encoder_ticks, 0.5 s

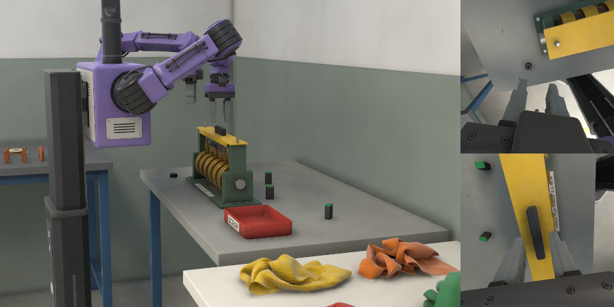R joints 125 16 70 101 -31 -91 16, 418 11 1079, 0 0 -100, -100 7 0, 36. L joints 154 61 44 123 -27 -107 54, 395 252 1123, 0 0 -100, -48 -88 0, 30. Torso joints 780. Base. Camera -384 -2103 1356, 36 92 -17, 93 -37 0
3472,2231,2842,3201,1697,1012,2231,36,3802,2744,2553,3448,1744,835,2668,30,780,0,0,2048

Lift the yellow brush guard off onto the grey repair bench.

3448,2227,2823,3213,1653,1052,2225,36,3802,2745,2553,3447,1744,835,2667,30,780,0,0,2048
